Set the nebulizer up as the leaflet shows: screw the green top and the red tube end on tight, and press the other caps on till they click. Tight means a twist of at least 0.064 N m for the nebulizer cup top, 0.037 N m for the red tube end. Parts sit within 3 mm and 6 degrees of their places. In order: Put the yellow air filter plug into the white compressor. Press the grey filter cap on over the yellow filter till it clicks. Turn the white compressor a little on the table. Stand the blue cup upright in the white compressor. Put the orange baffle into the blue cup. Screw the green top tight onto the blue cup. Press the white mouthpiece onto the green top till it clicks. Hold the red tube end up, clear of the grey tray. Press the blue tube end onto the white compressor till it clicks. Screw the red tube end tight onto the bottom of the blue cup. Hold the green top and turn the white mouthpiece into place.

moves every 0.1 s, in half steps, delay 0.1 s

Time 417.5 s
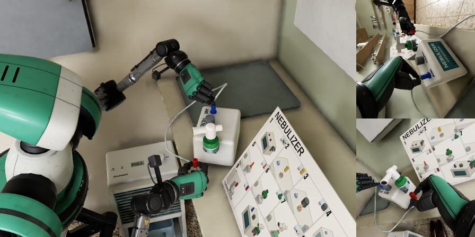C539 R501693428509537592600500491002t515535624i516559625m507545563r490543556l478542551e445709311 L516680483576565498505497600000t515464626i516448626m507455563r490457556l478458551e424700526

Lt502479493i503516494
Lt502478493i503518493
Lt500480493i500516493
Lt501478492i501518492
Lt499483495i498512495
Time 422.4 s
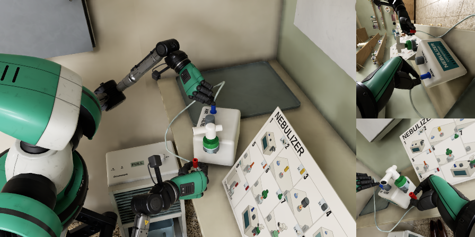C539 R501694428509538592600500491002t515534625i516559625m507545563r490543556l478542551e445709311 L516680484576565498505497600000t515462626i516446626m507455563r490457556l478458551e424700526

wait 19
Rt502514495i502487495
hold
hold
hold
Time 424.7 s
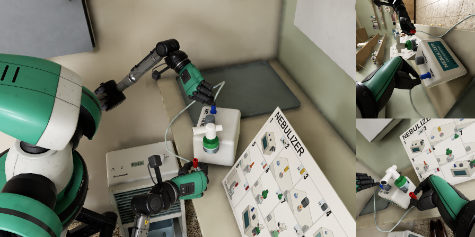C539 R501694428509538592600500491002t515535624i516559625m507545563r490543556l478542551e445709311 L516680484576565498505497600000t515462626i516446626m507455563r490457556l478458551e424700526

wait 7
Lt501487496i502512496m500500501r500501501l500500501
Lt501496498i501503498m500501504r500501502l500500503
Lt500507499i499492499m500500507r500501505l501502507
Lt500511499i499487499m500501510r500502506l501502504
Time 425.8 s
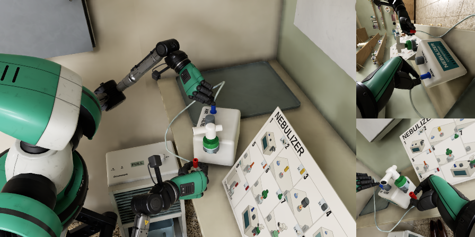C539 R501694428509538592600500491002t515535624i516559625m507545563r490543556l478542551e445709311 L516680484576565498505497600000t515462626i516446626m507455564r490457556l478458551e424700526

Lt500512499i499486499r500501504l500501503
Lt500507499i499492500l500500502
Lt500502500r500500502
Li500501500
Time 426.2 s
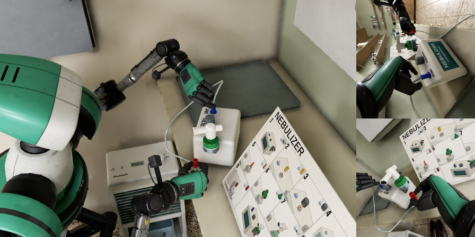C539 R501694428509537592600500491002t515535624i516559625m507545563r490543556l478542551e445709311 L516680483576565498505497600015t515474624i515432625m507457574r490459562l478460557e424700526

Li500501500r500500502l500500501
Lr500500502
hold
Ll501500501
Lr500501501
Ll501501501e505510493
Le519528478
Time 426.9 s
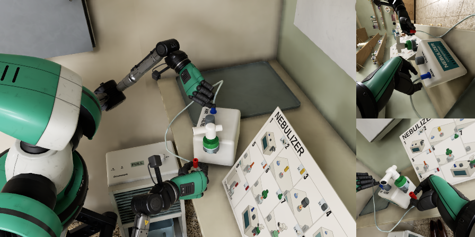C539 R501694428509537592600500491002t515535624i516559625m507545563r490543556l478542551e445709311 L516680484576565499505497600014t515474625i515432625m507457574r490460566l479460559e424700526

Le530540466
Rt501513496 Le537544460
Le535538460
L500500498500500500500
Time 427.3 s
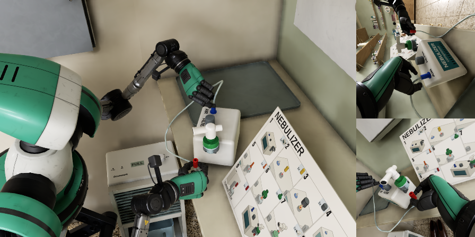C539 R501694428509538592600500491002t515535624i516559625m507545563r490543556l478542551e445709311 L516680484576565498505497600014t515474625i515432625m507457574r490460566l479461560e429707520

hold
hold
hold
hold
hold
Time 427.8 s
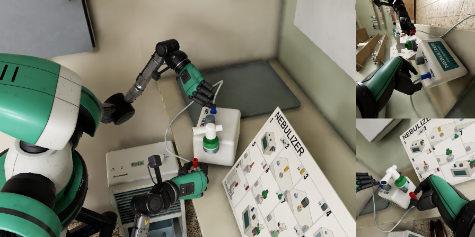C539 R501694428509538592600500491002t515535624i516559625m507545563r490543556l478542551e445709311 L516680483576565498505497600014t515474625i515432625m507457574r490460566l479461560e432709517

hold
hold
L482484502
L464468502498500502500t500503500i500497500
L456458497493494505500t500509500i500492500
